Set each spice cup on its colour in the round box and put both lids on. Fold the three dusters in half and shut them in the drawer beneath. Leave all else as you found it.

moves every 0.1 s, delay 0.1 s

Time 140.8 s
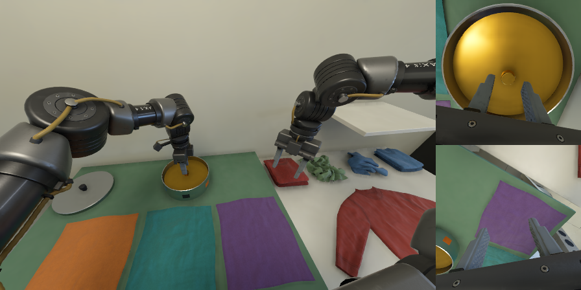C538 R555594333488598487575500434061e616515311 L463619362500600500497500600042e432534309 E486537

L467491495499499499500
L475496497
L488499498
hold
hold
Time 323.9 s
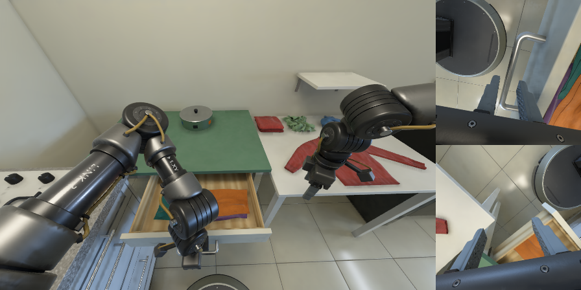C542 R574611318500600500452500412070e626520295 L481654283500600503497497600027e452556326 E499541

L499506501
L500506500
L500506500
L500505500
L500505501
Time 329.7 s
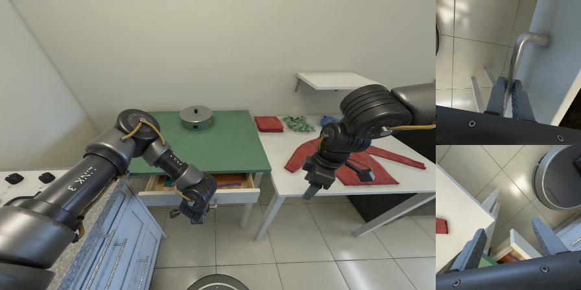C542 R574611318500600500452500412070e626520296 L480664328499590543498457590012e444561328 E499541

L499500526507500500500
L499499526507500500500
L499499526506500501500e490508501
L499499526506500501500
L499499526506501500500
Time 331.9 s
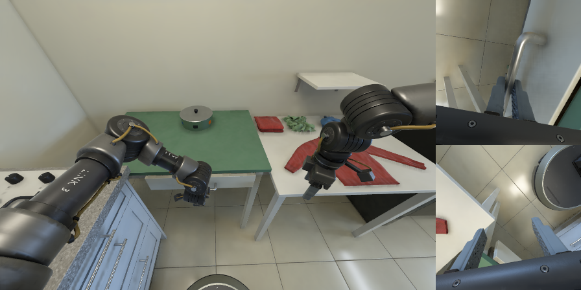C542 R574611318500600500452500412070e626520296 L479663349499583556498444583012e436565328 E499541

L500499509
L500499509
L500499509
L500499509
L500499510
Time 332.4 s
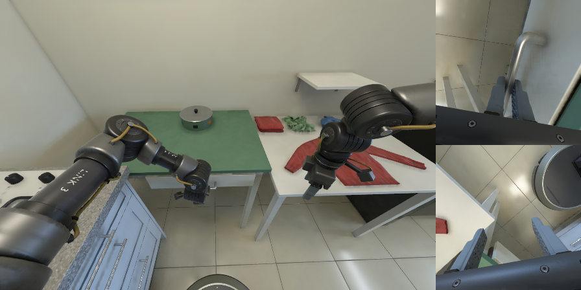C542 R574611318500600500452500412070e626520296 L479663351499583556498444583012e435565328 E499541

L500499509
L500499509
L500499509
L500499509
L500499509
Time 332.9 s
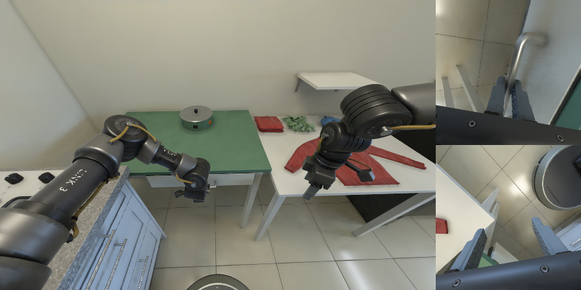C542 R574611318500600500452500412070e626520296 L479663353499583556498444583012e435565328 E499541

L500499510
L500499510
L500499509
L500499509
L500499509
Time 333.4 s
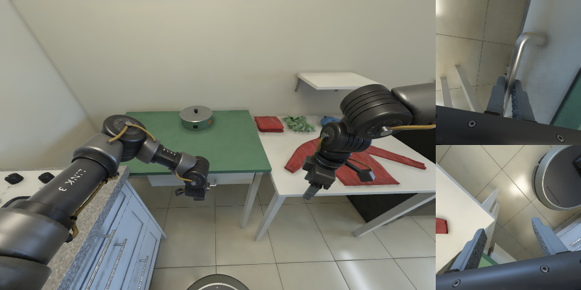C542 R574611318500600500452500412070e626520296 L479663354499583556498444583012e434565328 E499541

L500499509
L500499510
L499499511
L500501501500500500500
L500500502501500500500
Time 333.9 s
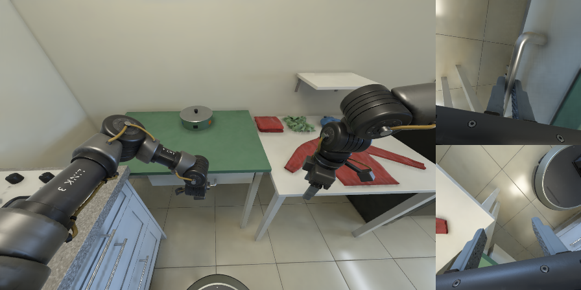C541 R574611318500600500452500412070e626520296 L479663355499583555498445583012e433565328 E499541

hold
L500500502
hold
hold
L500500502501500500516
L500499502502500501500
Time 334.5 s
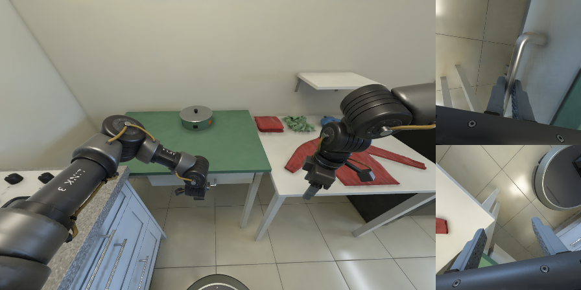C542 R574611318500600500452500412070e626520295 L479663355499583556498444583012e433565328 E499541

hold
hold
hold
hold
L500496497
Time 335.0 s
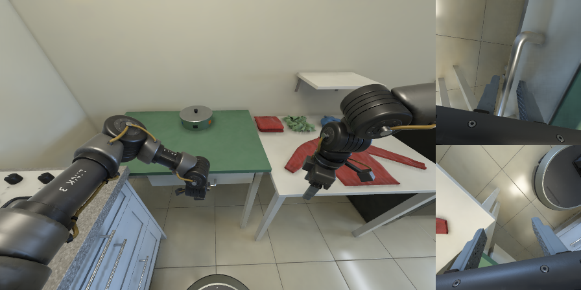C542 R574611318500600500452500412070e626520295 L479663355498582557498443582028e434565328 E499541

L500492494
L501486491
L501482487
L500478484499500500500
L498475482e505479501
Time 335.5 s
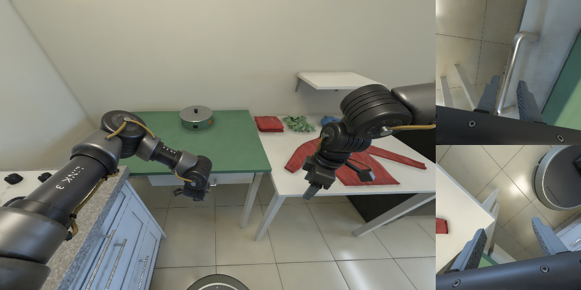C542 R574611318500600500452500412070e626520295 L479657350499582557498443582028e435562328 E499541

L496474481497499500500e504475500
L494475481495498499500e504469499
L492476481494497499500e502463497
L489476480492497500500e496465496
L488477479491497500500e488472496
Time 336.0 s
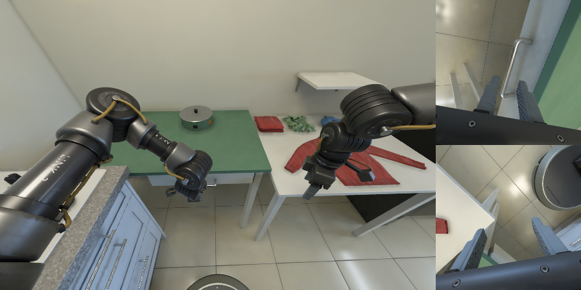C542 R574611318500600500452500412070e626520295 L476644340498586551496449586028e436547327 E499541

L488477480491496499500e485474495
L487478481491496499500
L485479481491495499500
L483479483491494498500
L481480484490493498500
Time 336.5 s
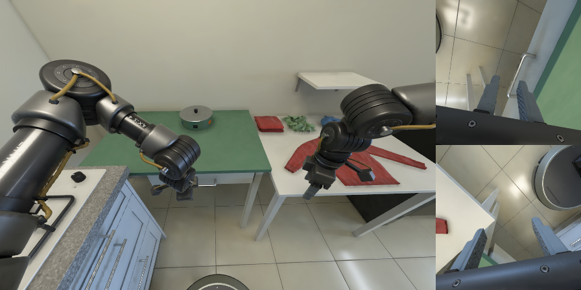C542 R574611318500600500452500412070e626520295 L469632330496593537488463592028e428533325 E499541

L479480485490493498500
L478481485490492498500
L478481485491491498500
L479482486491492497500
L481483487491493498500
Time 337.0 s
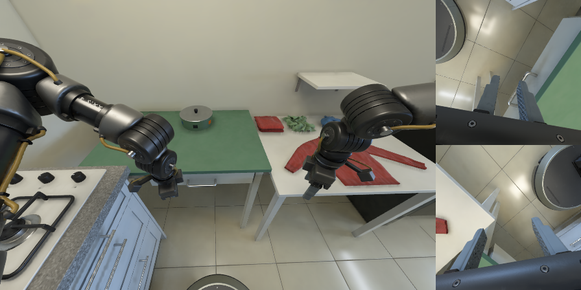C542 R574611318500600500452500412070e626520295 L458621322496598520474480594028e411524319 E499541

L483486489492493498500
L487488492494494499500
L491492494496496499500
L495496497
hold
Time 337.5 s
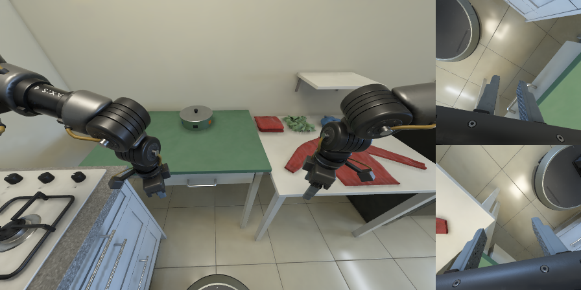C542 R574611318500600500452500412070e626520295 L451615318498600509464491593028e398520313 E499541

L500500500
hold
L500500500500500500540
L500500500500500500540
L500500500500500500540
L500500500500500500540
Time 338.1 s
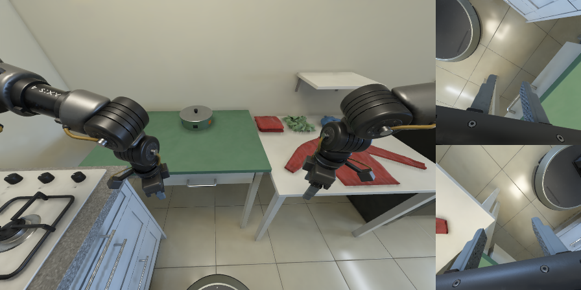C542 R574611318500600500452500412070e626520295 L451615318497600508464491593045e397520313 E499541

L500500500500500500528
hold
hold
hold
hold
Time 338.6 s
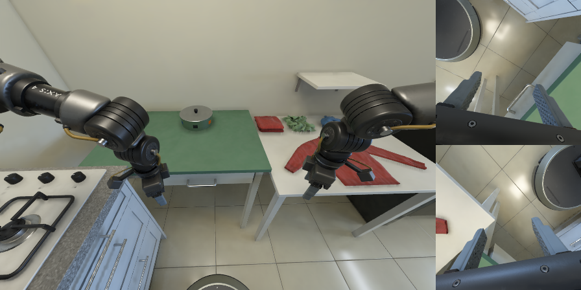C542 R574611318500600500452500412070e626520295 L451615318497600508464491593080e397520313 E499541

hold
hold
hold
hold
hold
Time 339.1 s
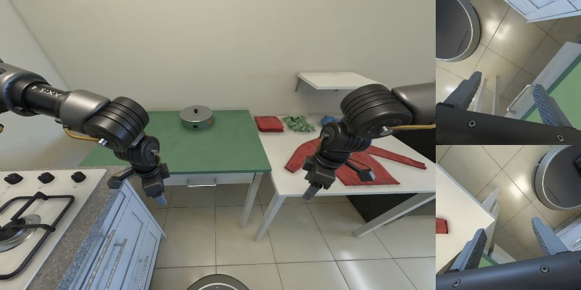C542 R574611318500600500452500412070e626520295 L451615318497600508464491593080e397520313 E499541

done
